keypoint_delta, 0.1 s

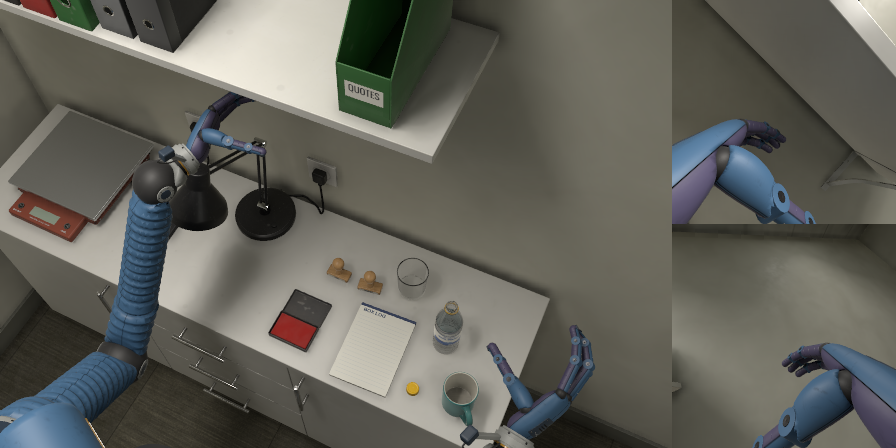R 261 1157 490, 0 -6 100, 90 -43 -2, 116, tips 15 -27 139, 23 111 142, 6 111 142, -11 111 137. L -207 1110 941, 100 -8 4, 5 14 -99, 116, tips 15 27 139, 23 -111 142, 6 -111 142, -11 -111 137. Camera 1741, -5 84 53, 100 5 0

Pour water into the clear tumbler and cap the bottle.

R500499500500499499500499499 L500499500500499500500499500
